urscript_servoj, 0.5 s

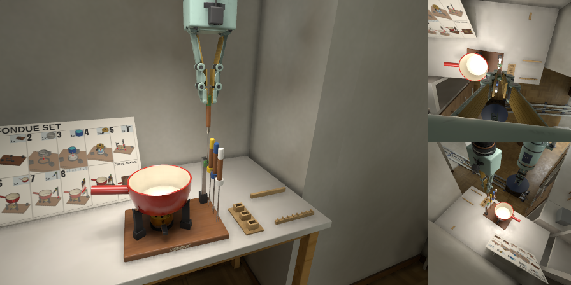R joints 0 59 42 0 80 3, 1070 -8 1105, -3 0 -100, -6 -100 0, 12. Torso joints 161. Camera 462 223 1200, 87 -36 -34, -37 -93 3
servoj([0.0074, 1.0228, 0.7400, -0.0002, 1.4039, 0.0504])
rq_move(237)
set_torso([0.161])

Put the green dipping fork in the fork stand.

servoj([0.0054, 1.0183, 0.9099, -0.0062, 1.2055, 0.0546])
rq_move(254)
